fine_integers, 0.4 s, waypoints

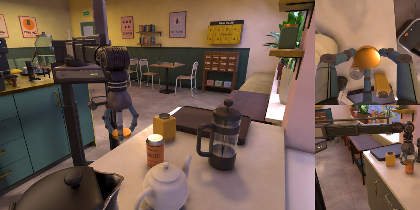R 829 344 165, 0 0 -100, -100 -4 0, 62, tips 0 -40 146, 33 19 146, -34 19 146. Camera 1428 404 464, -94 11 -33, 12 99 -1
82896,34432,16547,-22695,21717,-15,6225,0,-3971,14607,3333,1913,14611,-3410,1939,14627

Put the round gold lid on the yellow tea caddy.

71780,43598,16539,-22700,21717,-25,4740,0,-3194,14459,2322,1359,14391,-2315,1281,14384
